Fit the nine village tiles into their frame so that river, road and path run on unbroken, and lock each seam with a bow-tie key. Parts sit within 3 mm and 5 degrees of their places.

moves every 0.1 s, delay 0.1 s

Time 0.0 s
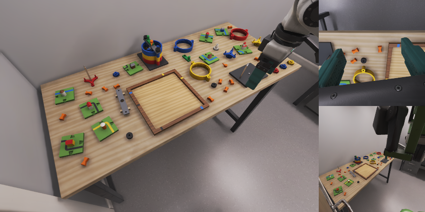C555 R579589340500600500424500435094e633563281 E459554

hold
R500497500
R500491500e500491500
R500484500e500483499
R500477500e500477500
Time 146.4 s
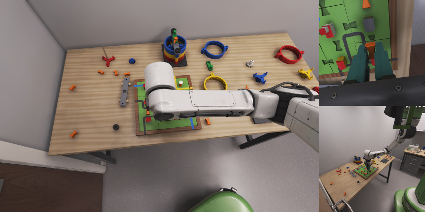C566 R500643306501600500513500401015e585592293 E470565

hold
hold
R501500501
R501501501
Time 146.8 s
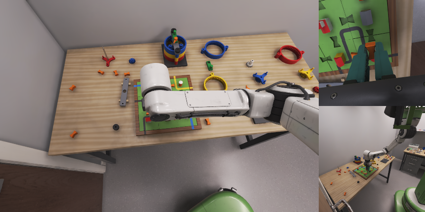C566 R498643306500600500512500401015e582593294 E470565

R502507501
R504514501
R504521500
R502525500
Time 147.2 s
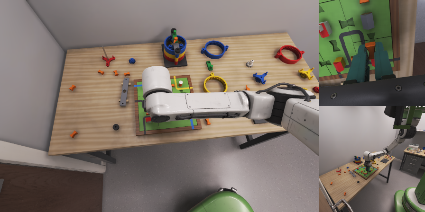C566 R499648306500600500512500401015e583593293 E470565

R501521500
R500513500
R500508500
R500506500
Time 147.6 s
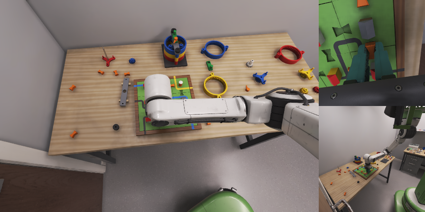C566 R499656306500600500512500401015e583595290 E470565

R500503500
hold
hold
R500500500
R500498499
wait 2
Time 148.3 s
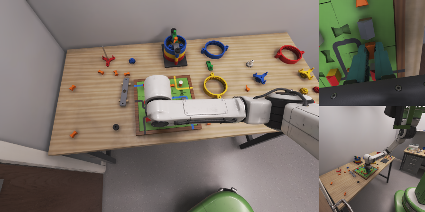C566 R499656306500600500512500401015e583595290 E470565

R500500501
R499501501
R500501500
R500501499
R500501499
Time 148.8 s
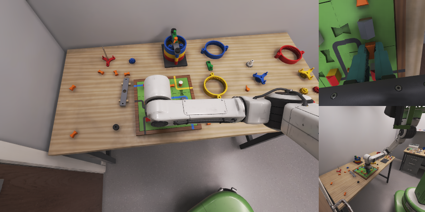C566 R499656306500600500512500401015e583595290 E470565

R500502500
hold
hold
hold
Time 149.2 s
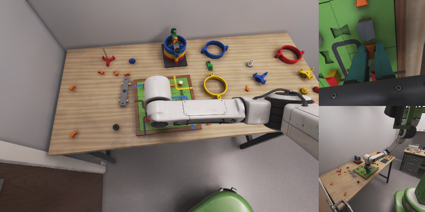C566 R499657306500600500512500401015e583595290 E470565

R500500500500500500510
R500500500500500500509
hold
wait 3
R500494500
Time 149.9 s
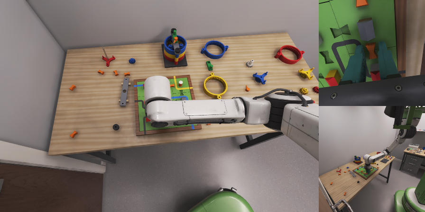C566 R499657306500600500512500401024e583595290 E470565

R501485500
R507477503500502500500
R517474508500505500500e516491503
R529477513500508500500
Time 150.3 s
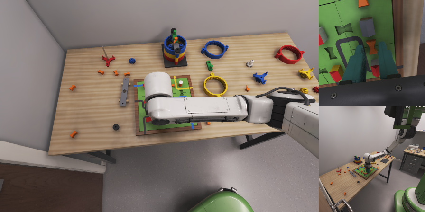C566 R500651307500600500511500401024e584594291 E470565

R542484519500510500500
R550491522500512500500
R554496522500513500500
R554499521500513500500
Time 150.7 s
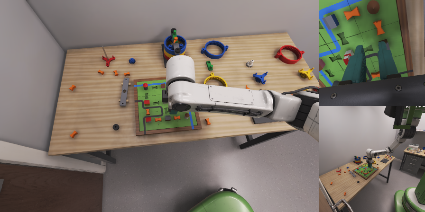C566 R517644314500600500496500400024e598590287 E470565

R554500520500513500500e534488480
R555500519500514499500
R555499518500514499500
R555499516500513500500
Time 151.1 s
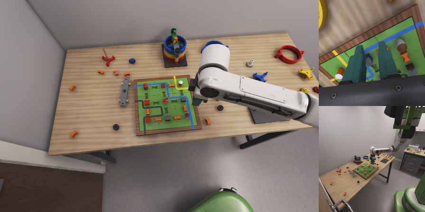C566 R540644323500600501476500403024e613586277 E470565

R556500516500513500500
R556500515500514500500e514500473
R556500514500514500500e508505473
R556500512500513500500e509501477
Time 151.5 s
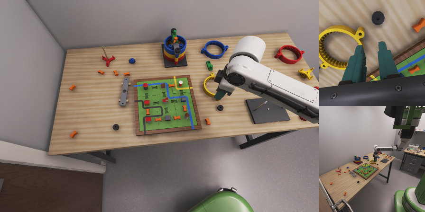C566 R564644330500600500457500410024e622583266 E470565

R557499511500513499500
R558499509500513499500
R557499509500513500500e506498485
R557500508500514500500e500505486
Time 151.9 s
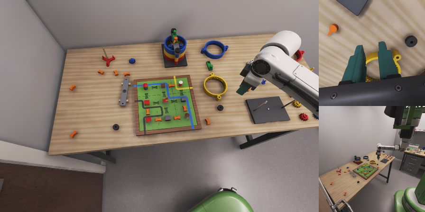C566 R589644335500600500440500420024e627582258 E470565

R557500506500514500500e502502490
R558500505500513499500e506495493
R558499504500513499500
R557500503500513500500
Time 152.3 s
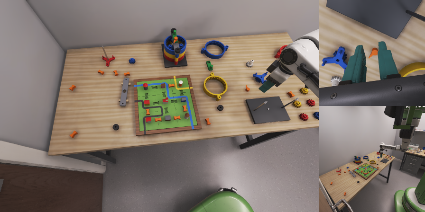C566 R614644338500600500425500434024e628582254 E470565

R558500502501513500500e501499500
R556502501501513499500e498502503
R552506499500512499500e500498506
R541509499500510499500
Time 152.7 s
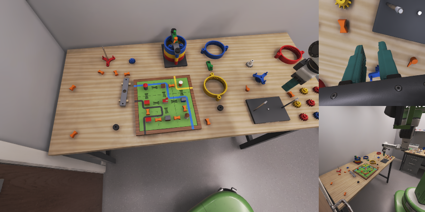C566 R639644339500600500413500450024e629580254 E470565

R526512499500506500500
R512511500
R505505500500501499500
hold
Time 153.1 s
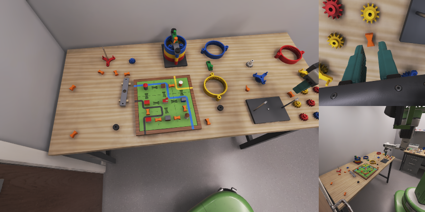C566 R652649339499600500409499459024e629579257 E470565

hold
R500506500500502500500
R501514501500505500500
R500520501
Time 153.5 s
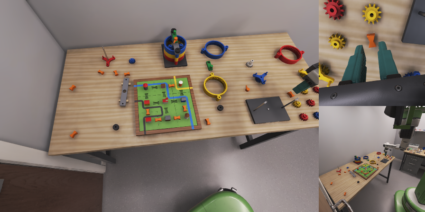C566 R652650339500600500408500461024e629579257 E470565

R500523500501502500500
R500518499
R500511500500500500485
hold
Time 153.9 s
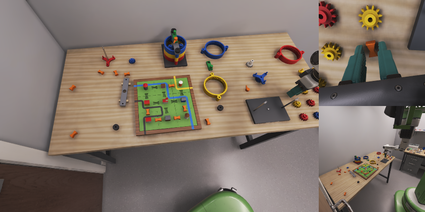C566 R652659339500600501406500465024e627582259 E470565

hold
hold
hold
hold
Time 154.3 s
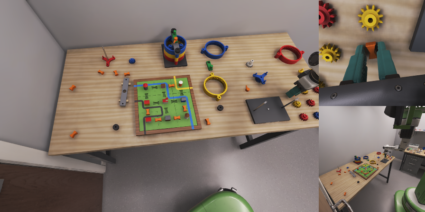C566 R652660339500600500407500464017e626582260 E470565

hold
R500500500
R500499500
R500490500
R499479499
R497466499
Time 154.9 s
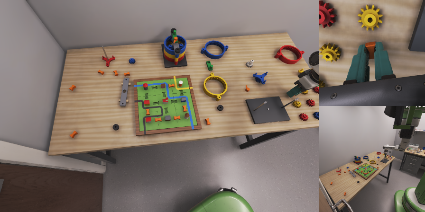C566 R652658339500600500407500464015e627582259 E470565

R493457499500498500500
R482459499500495500500
R470466498500493501500
R457478496499490501500e498506492
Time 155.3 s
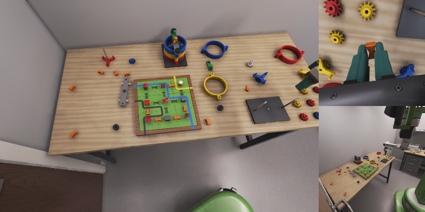C566 R649642339501600501408501461015e631578254 E470565

R449488495499488500500
R443496496499486500500
R442498496500486500500
R442500495500486501500
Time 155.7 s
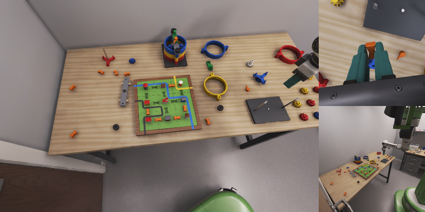C566 R628635337501600500416501446015e629581251 E470565

R443501495500486501500
R443501495500486500500
R442500496500486500500
R442500496499486500500
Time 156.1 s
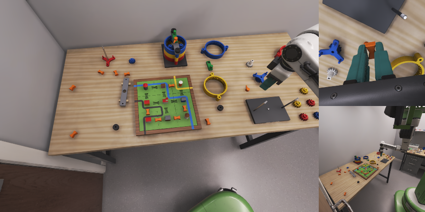C566 R603636335501600501429501429015e626585252 E470565

R443500495499486500500
R443500495500486501500
R443500496500487501500
R443500496500487500500e491496528
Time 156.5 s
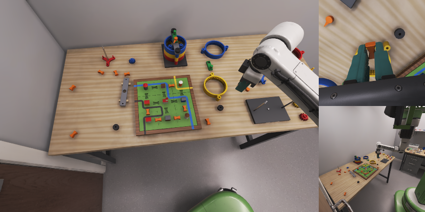C566 R578636333500600500446501416015e621588259 E470565

R443500495500486500500e491493532
R444500495500486500500
R443500495500486501500
R443499495500486501500
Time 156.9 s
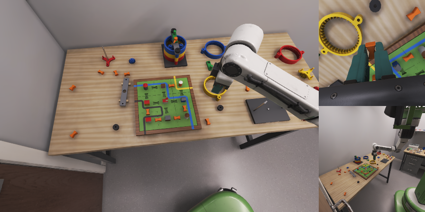C566 R553636331501600500464501407015e615588272 E470565

R443499496500486500500
R443500496500487500500
R443500495500487501500
R443501495500486501500
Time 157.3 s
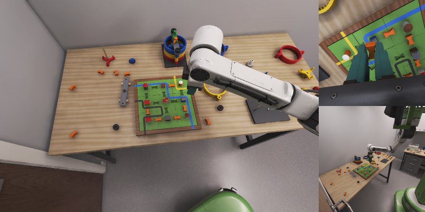C566 R528636329501600500484500401015e601589286 E470565

R444502496500486500500
R448507496501487500500
R455513496501489501500
R471516498500493501500
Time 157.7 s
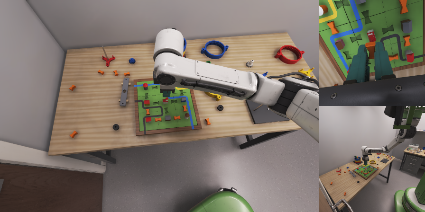C566 R504637326501600500504500400015e584588297 E470565

R486516499500497501500
R496510500
R499504500
hold
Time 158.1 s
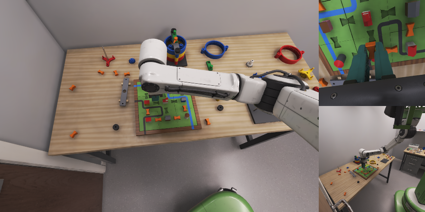C566 R496643326500600500511500401015e577589299 E470565

hold
R502506500
R503514500
R502522500
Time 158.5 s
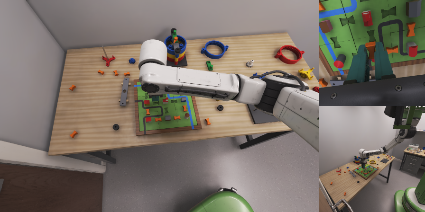C566 R496645326500600500511500401015e577590298 E470565

R501526500
R501521500500499500500
R501513500
R500508500
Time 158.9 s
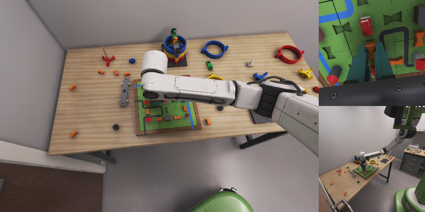C566 R497654326500600500512500401015e577592296 E470565

R500506500
hold
hold
R500500500500500500510
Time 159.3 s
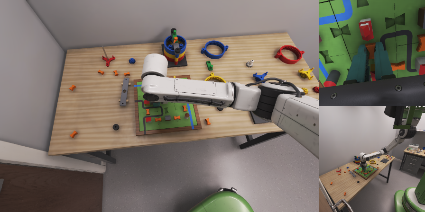C566 R497657326500600500512500401015e577593296 E470565

R500500500500500500509
hold
hold
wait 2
R500498500
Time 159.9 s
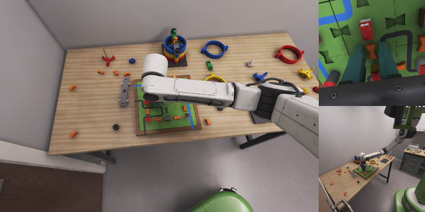C566 R497657326500600500512500401025e577593296 E470565

R500490499
R502481498500502500500
R507476491500507500500
R514475483500514500500
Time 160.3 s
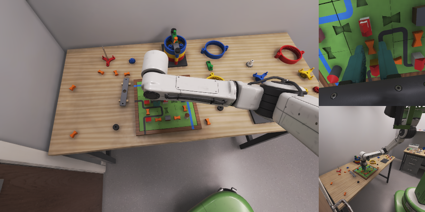C566 R497652325500600500509500400024e577592296 E470565

R522481475500521499500
R527487471500526499500e528504481
R531493471500528500500e536494487
R535497474500530500500e537496481
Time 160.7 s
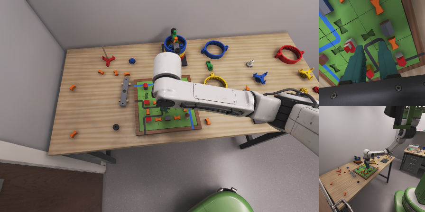C566 R507644314500600501477501403024e586595289 E470565

R538500477499531500500e537496478
R539501481499531500500e535497473
R541501486499530499500e532500466
R542500489499530500500e528502460
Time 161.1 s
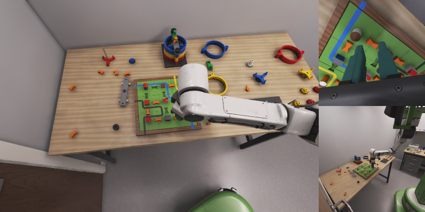C566 R523644306500600501436500423024e602593279 E470565

R543501494500530500500e526501459
R543503498500529500500e523499461
R541506501499527499500e519498465
R537508504499524499500
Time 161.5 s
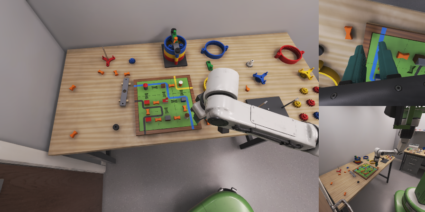C566 R542645304499600501409500458024e614593262 E470565

R527511504500517500500
R515511503500509500500
R507507501
R502503501500501500500
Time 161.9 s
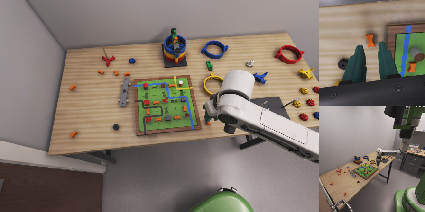C566 R552649305500600500402500478024e618593252 E470565

R500500500
hold
hold
hold
R500507500
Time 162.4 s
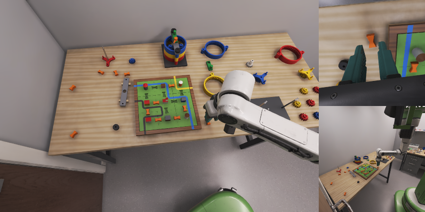C566 R552649305500600500402500479024e618593251 E470565

R500515501
R500520501
R500521500e499502500
R500517500e500501500
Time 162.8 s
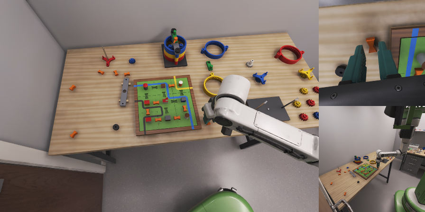C566 R552656305500600500402500479024e617594250 E470565

R500510500500500500485
R500504500
hold
hold
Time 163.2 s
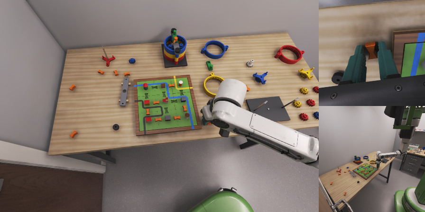C566 R552660305500600500402500478024e617594250 E470565

hold
hold
R500498500
R500489499
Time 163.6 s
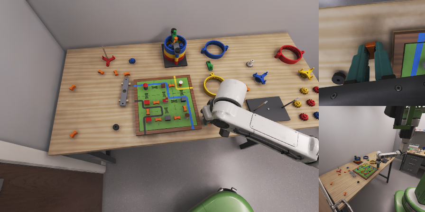C566 R552660305500600500402500479015e617594250 E470565

R499478500
R495468502
R487465504500501499500e494501514
R471470508500502500500e485503531
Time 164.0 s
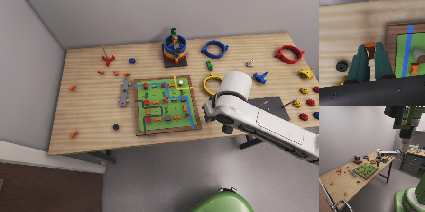C566 R550649306500600500402500479015e617594251 E470565

R455479513500503500500e480499551
R445490516500503500500e469501556
R442496517500504500500e458507546
R442500516500504500500e459499547
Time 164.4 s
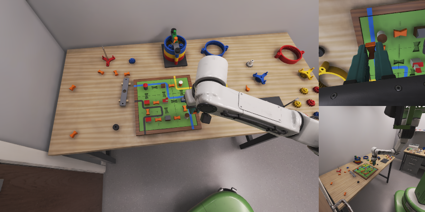C566 R531642311501600500401501483015e608594270 E470565

R446502516501504500500e464488551
R457503514501503501500e471491536
R471504509e478499517
R486503504
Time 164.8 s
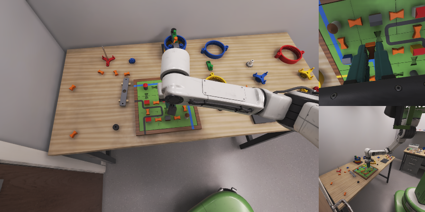C566 R510643317501600500401501488015e591593289 E470565

hold
R500500501
hold
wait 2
R501507498
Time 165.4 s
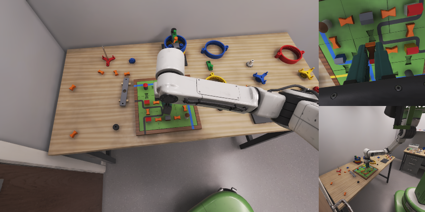C566 R508643318500600500401500488015e588593290 E470565

R501516497
R501523497500501500500
R500525498
R500520499
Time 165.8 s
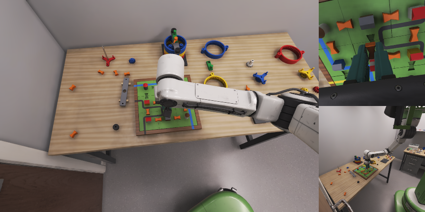C566 R508649317500600500401500489015e588595288 E470565

R500512500
R500506500
hold
hold
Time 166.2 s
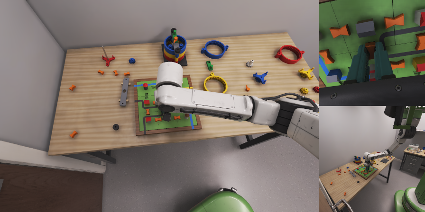C566 R508656317500600500401500489015e588596286 E470565

R501500500
R501501500
R500502500
hold
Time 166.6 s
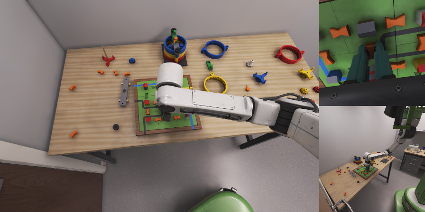C566 R508656317500600500401500489015e588596286 E470565

R499502500
R500501500
hold
hold
R500500500500500500510
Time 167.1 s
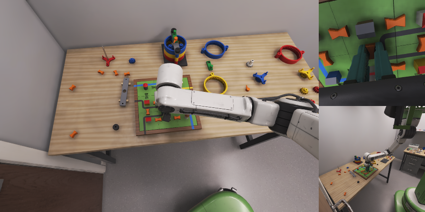C566 R508657317500600500401500489015e588597286 E470565

R500500500500500500509
hold
hold
hold
hold
